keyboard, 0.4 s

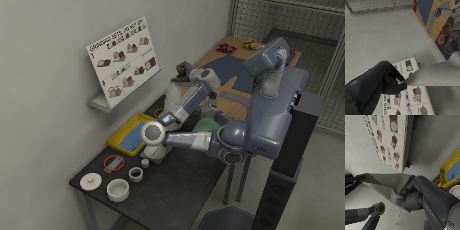R 65 888 1143, -27 -48 -84, -95 1 31, 0, tips 14 39 125, 17 51 126, 6 45 63, -10 42 56, -22 41 51. L 15 688 1117, -82 50 29, -25 15 -96, 0, tips 13 -40 125, 16 -52 126, 7 -45 63, -10 -43 56, -22 -42 51. Base. Camera 1170, 0 63 78, 100 -1 0

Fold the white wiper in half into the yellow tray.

R> d6 r1 w12 i6 e1 l2 ring 0 2 -1 L> a4 f14 s9 k1 q6 l7
